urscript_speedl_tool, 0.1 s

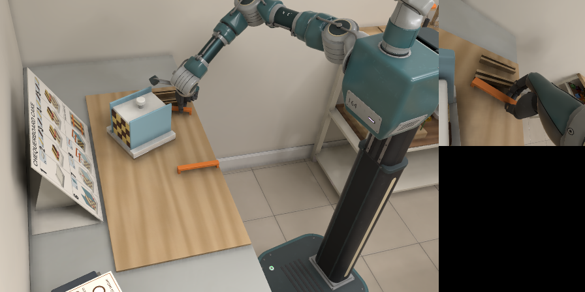R -32 1092 1350, 0 100 1, 6 -1 100, 11, tips 15 34 125, 23 59 126, 6 60 126, -10 41 60, -21 39 54. Base. Camera 1128, 7 68 73, 100 -10 0

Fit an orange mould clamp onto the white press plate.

speedl(in_tool([0.001, 0.001, -0.123, 0.00, 0.00, 0.00]), a=5)
rq_move(255)
set_thumb([0.000, 0.000, 0.000])
set_index([0.000, 0.000, 0.000])
set_middle([0.000, 0.000, 0.000])
set_ring([0.001, 0.006, -0.013])
set_little([0.000, 0.000, 0.000])
set_base([0.000, 0.000, 0.00])
